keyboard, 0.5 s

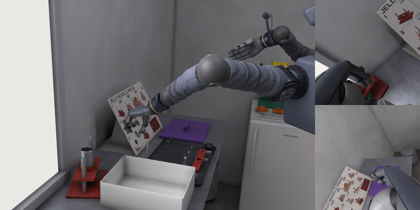R 358 207 1539, -92 38 -6, 6 30 95, 96, tips 15 -12 123, 21 106 124, 4 106 125, -13 107 122, -28 104 102. L -77 511 1260, -24 97 -2, 90 21 -38, 28, tips 15 -26 124, 23 -69 125, 6 -69 125, -10 -40 66, -22 -39 60. Base. Camera 711, 1 30 95, 100 -4 0

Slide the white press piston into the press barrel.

L> d54 f23 w25 i4 q4 j1 z2
